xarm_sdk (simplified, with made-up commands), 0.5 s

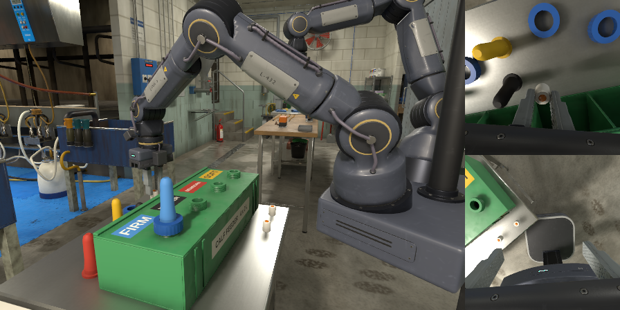R 375 46 330, 0 0 -100, 0 -100 0, 110. L 510 455 105, 0 0 -100, 26 -97 0, 21. Base. Camera -215 736 382, 77 -59 -23, -61 -79 0
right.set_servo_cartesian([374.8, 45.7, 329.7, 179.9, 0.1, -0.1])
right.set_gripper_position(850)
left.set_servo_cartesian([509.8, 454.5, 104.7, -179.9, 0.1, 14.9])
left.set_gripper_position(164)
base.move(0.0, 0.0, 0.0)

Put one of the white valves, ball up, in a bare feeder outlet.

right.set_servo_cartesian([374.9, 45.8, 329.8, 180.0, 0.1, -0.1])
left.set_servo_cartesian([446.6, 467.6, 174.5, -180.0, -0.1, 12.7])
left.set_gripper_position(118)
base.move(0.1, 0.0, 0.0)
